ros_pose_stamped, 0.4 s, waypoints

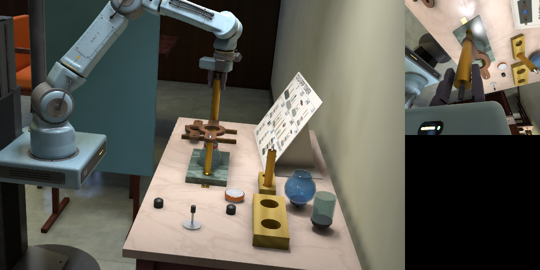R 596 110 269, 0 0 -100, 97 -24 0, 34. Camera 670 -1548 702, -7 94 -35, 99 10 7
pose: {position: {x: 0.5960, y: 0.1104, z: 0.2688}, orientation: {x: 0.787, y: 0.617, z: -0.001, w: 0.002}}
gripper: {position: 0.0339}

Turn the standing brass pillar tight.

pose: {position: {x: 0.5927, y: 0.1240, z: 0.2688}, orientation: {x: 0.414, y: 0.910, z: 0.000, w: 0.002}}
